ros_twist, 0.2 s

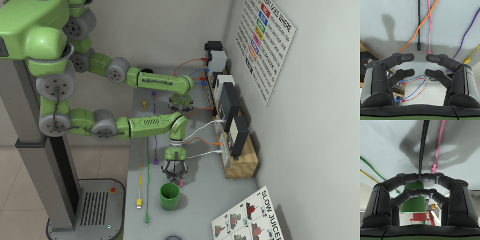R 490 -233 41, -2 -53 -85, 100 -4 0, 6, tips 19 -10 130, 18 12 131, -18 5 132, -18 -5 131. L 546 190 93, 6 42 -91, -99 15 0, 20, tips 18 18 130, 18 -18 130, -18 -18 130, -18 18 131. Base. Camera 366 -958 1070, 12 73 -68, 99 -8 9

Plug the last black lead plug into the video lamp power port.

right_twist: {linear: {x: 0.000, y: 0.000, z: 0.000}, angular: {x: 0.00, y: 0.00, z: 0.00}}
right_gripper: {position: 0.000}
right_thumb: {thumb_x: 0.000, thumb_y: 0.000, thumb_z: 0.000}
right_index: {index_x: 0.000, index_y: 0.000, index_z: 0.000}
right_middle: {middle_x: 0.000, middle_y: 0.000, middle_z: 0.000}
right_ring: {ring_x: 0.000, ring_y: 0.000, ring_z: 0.000}
left_twist: {linear: {x: 0.001, y: 0.006, z: -0.007}, angular: {x: 0.05, y: -0.01, z: 0.00}}
left_gripper: {position: 0.020}
left_thumb: {thumb_x: 0.000, thumb_y: 0.000, thumb_z: 0.000}
left_index: {index_x: 0.000, index_y: 0.000, index_z: 0.000}
left_middle: {middle_x: 0.000, middle_y: 0.000, middle_z: 0.000}
left_ring: {ring_x: 0.000, ring_y: 0.000, ring_z: 0.000}
cmd_vel: {linear: {x: 0.000, y: 0.000}, angular: {z: 0.00}}
